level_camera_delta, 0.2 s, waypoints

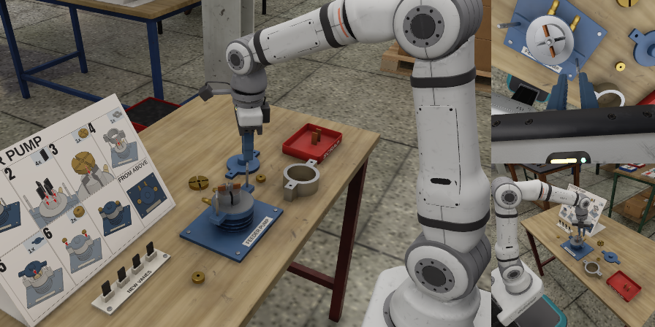R 7 554 899, 0 100 1, -12 -1 99, 16. Camera 725, 0 55 84, 100 0 0

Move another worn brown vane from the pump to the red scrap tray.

R480525469499490500500
